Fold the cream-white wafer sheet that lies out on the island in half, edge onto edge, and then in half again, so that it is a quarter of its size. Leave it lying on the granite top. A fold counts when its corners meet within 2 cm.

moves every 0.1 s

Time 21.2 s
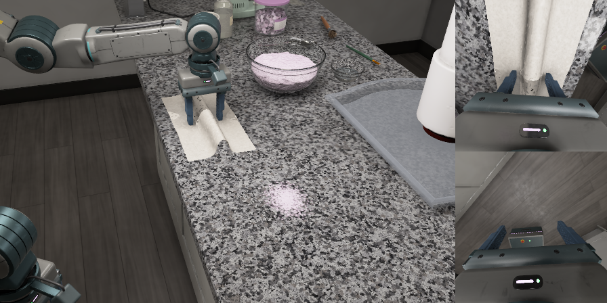C536 R431665352500600500470500405110e345632368 L489653490500600500405500468052e398606491

hold
hold
hold
L498500501500500500490
L498499501500500500490
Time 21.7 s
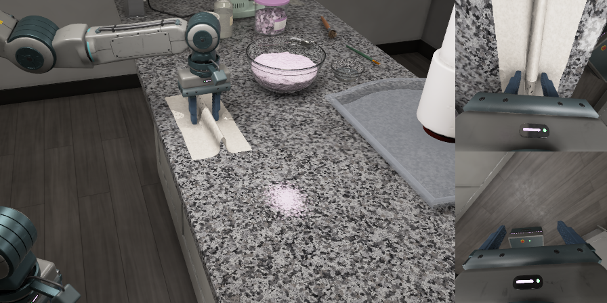C536 R431665352500600500470500405110e345632368 L489653490500600500405500468041e398606491

L498497500500500500490
L498494500500500500490
L499491500500500500490
L499488500
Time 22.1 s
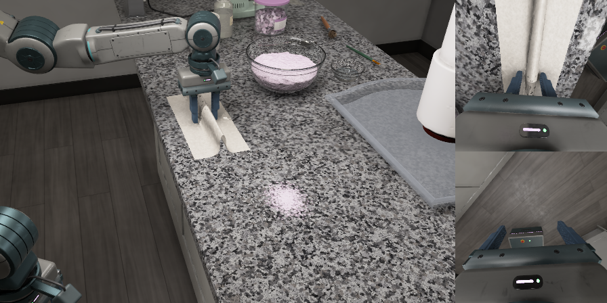C536 R431665352500600500470500405110e345632368 L489653491500600500405500468031e398606491

L498486499500500500490
L498486499500500500490
L498485499500500500490
L498485500500500500490
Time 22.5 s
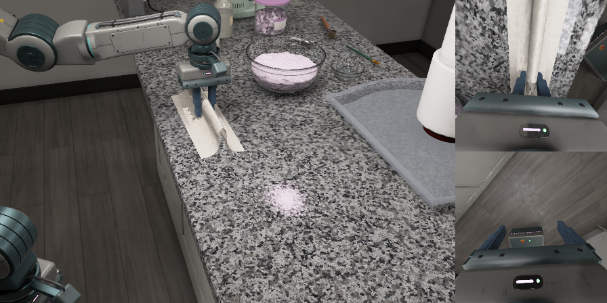C536 R431665352500600500470500405110e345632368 L489648490500600500405500468021e399605491

L498483500500500500490
L498481500
L498479499500500500495
L498480499
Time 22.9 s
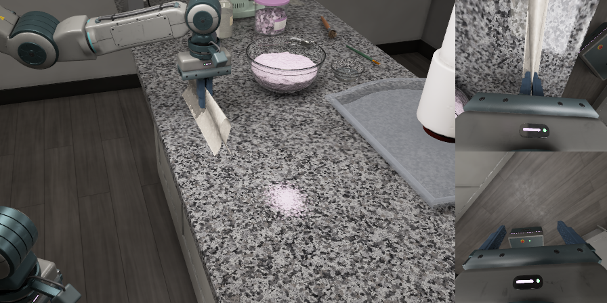C536 R431665352500600500470500405110e345632368 L489643491500600500405500468002e399604491

L498486499500500500505
L498492499
hold
hold
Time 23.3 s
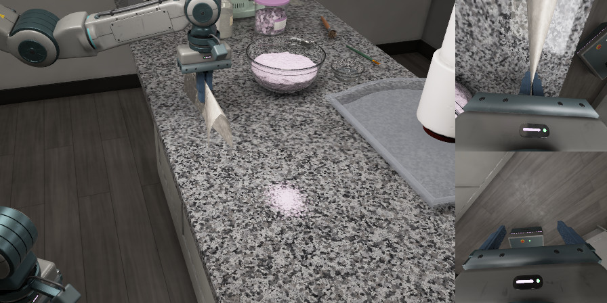C536 R431665352500600500470500405110e345632368 L489639490500600500405499468004e400603491

L498498499500500500497
hold
hold
L499498499500500500505
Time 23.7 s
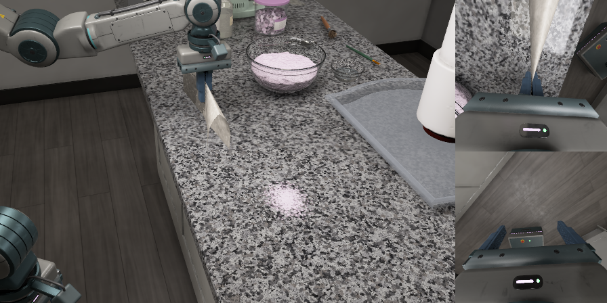C536 R431665352500600500470500405110e345632368 L489639490499600499405499468002e400603491

L499498500500500500505
hold
hold
hold
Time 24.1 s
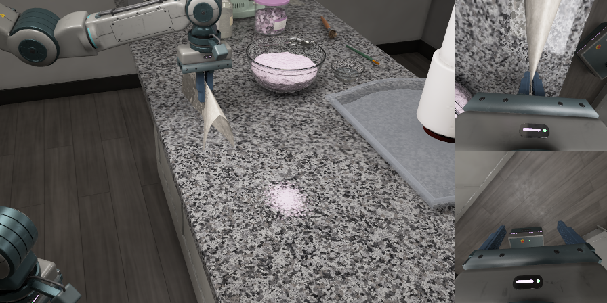C536 R431665352500600500470500405110e345632368 L489639491499600499405499468006e400602491

L498498499
hold
hold
hold
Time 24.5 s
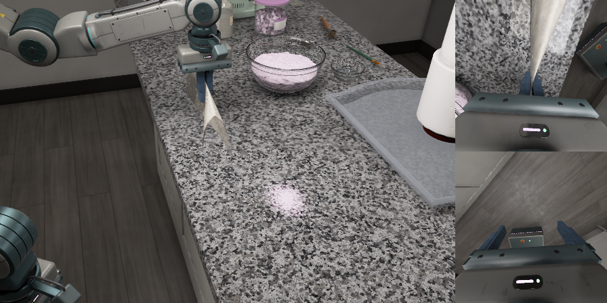C536 R431665352500600500470500405110e345632368 L489639490499600499405499468003e400602491

hold
hold
hold
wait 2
L498498500501500497500
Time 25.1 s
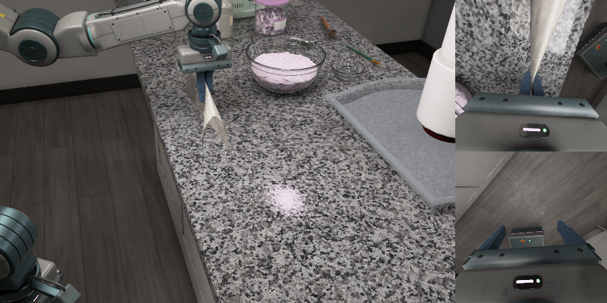C536 R431665352500600500470500405110e345632368 L489639490499600499405499468003e400602491

L499497500502500494500
L500497500504500490500
L501495500505500486500
L501495500506500483500
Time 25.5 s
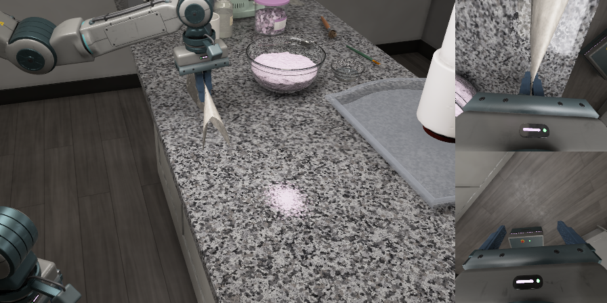C536 R431665352500600500470500405110e345632368 L489639491510599503406510469003e396609493

L501495500507500481500
L501495500507500480500
L501496500506500480500
L502498501506500480500
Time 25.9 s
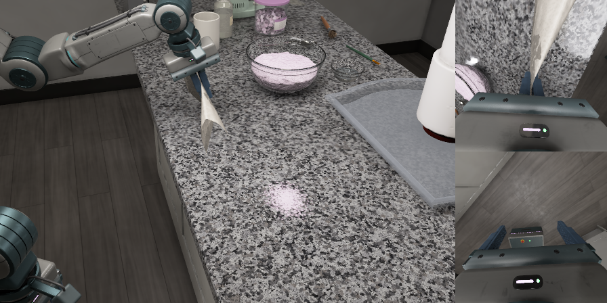C536 R431665352500600500470500405110e345632368 L490638491532594511411534470003e389621495

L502501501507500480500
L502504501508500480500
L502505500507500480500
L501506500506500481500
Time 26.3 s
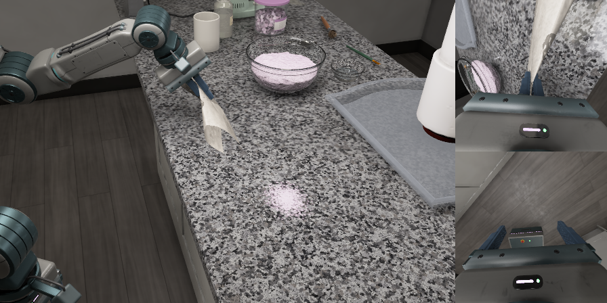C536 R431665352500600500470500405110e345632368 L491639491554582518422557474003e380631497

L499507500506500483500
L496511499505500486500
L493515497504500490500
L491520496502500494500
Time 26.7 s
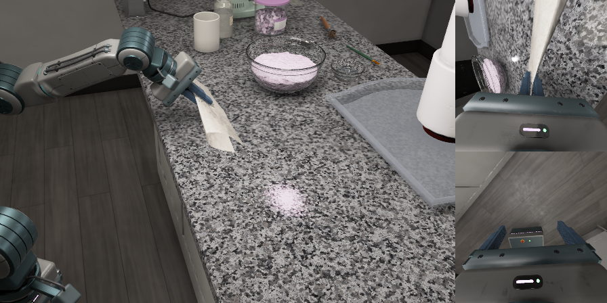C536 R431665352500600500470500405110e345632368 L491643491567570523433571478003e372639498

L491521496
L492517497
L494510498500500500512
L495504499499500502500
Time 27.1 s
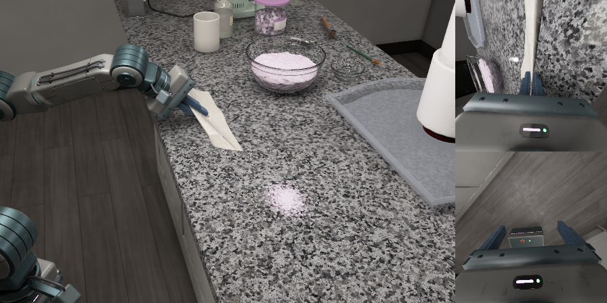C536 R431665352500600500470500405110e345632368 L488650490569569523435573478003e367642497

L496499499498500505524
L496497499497500510500
L493501498496500514511
L492500497495500516500
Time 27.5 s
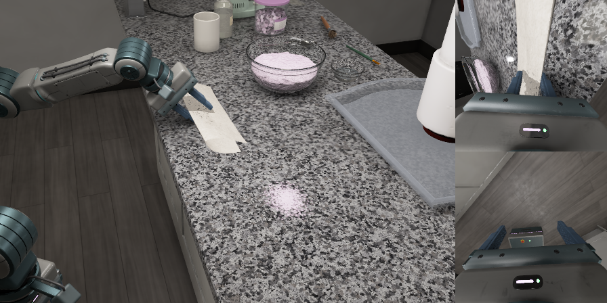C536 R431665352500600500470500405110e345632368 L488649490563575521429567476037e370640497

L490503496494500518515
L490502496493500519500
L488506496493500520515
L487505495493500520500
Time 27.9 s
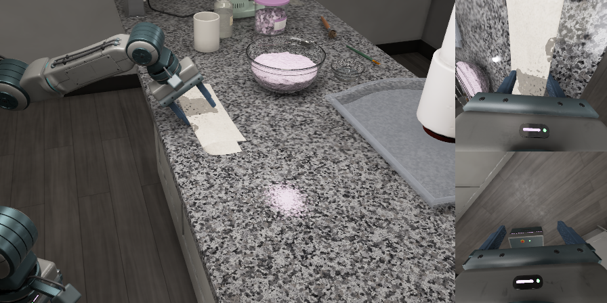C536 R431665352500600500470500404110e345632368 L486648490547587515418549472064e377634497

L484507495493500521515
L483505494493500520500
L483505494493500520513
L484502493493499519500
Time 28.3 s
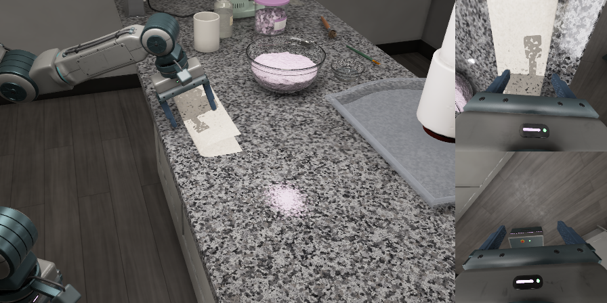C536 R431665352500600500470500405110e345632368 L482650488526596508409527470091e383628496

L485499492493497518512
L486495492494495516500
L487493492495493514507
L490493492496492510500
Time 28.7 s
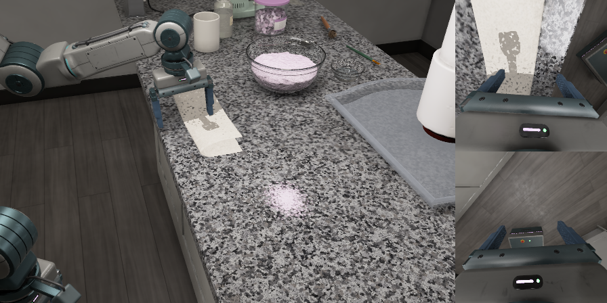C536 R431665352500600500470500405110e345632368 L477650486505600502407506464110e388622494

L493494492498490506500
L497494492499487503500
L499495491499484501500
L502494490500481500500
